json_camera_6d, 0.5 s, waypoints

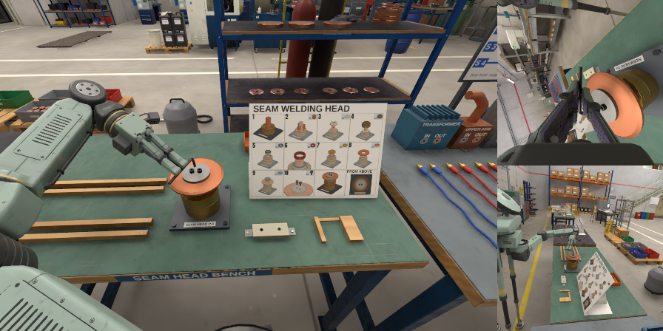R -174 3 509, 79 61 9, -44 45 78, 6. Base. Head -4 40. Camera 535, 0 -77 -64
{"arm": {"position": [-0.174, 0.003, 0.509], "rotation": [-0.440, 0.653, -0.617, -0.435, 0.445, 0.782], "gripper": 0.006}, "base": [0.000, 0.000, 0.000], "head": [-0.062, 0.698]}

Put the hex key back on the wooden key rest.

{"arm": {"position": [-0.006, 0.031, 0.487], "rotation": [-0.698, 0.629, -0.343, -0.511, -0.101, 0.854], "gripper": 0.000}, "base": [0.000, 0.000, 0.000], "head": [-0.064, 0.699]}
